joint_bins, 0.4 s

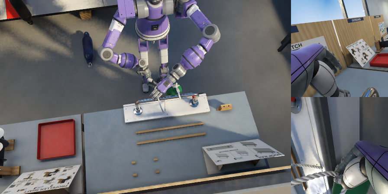R joints 63 40 -114 107 -27 -44 -101, 400 -28 78, 68 73 -3, 18 -21 -96, 0, tips 15 41 123, 21 50 125, 4 47 124, -12 47 122. L joints 111 26 -120 90 -35 -8 155, 559 -81 328, 17 -57 -81, -69 51 -51, 50, tips 15 -14 124, 21 -79 125, 4 -79 126, -12 -80 122. Torso joints 522. Base. Camera 1114 -164 1689, -37 2 -93, 13 99 -3

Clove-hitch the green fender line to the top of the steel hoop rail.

115 116 138 103 111 140 150 0 128 128 128 128 128 128 128 128 128 128 128 128 142 137 114 176 209 60 98 132 128 128 128 128 128 128 128 128 128 128 128 128 128 128 128 128
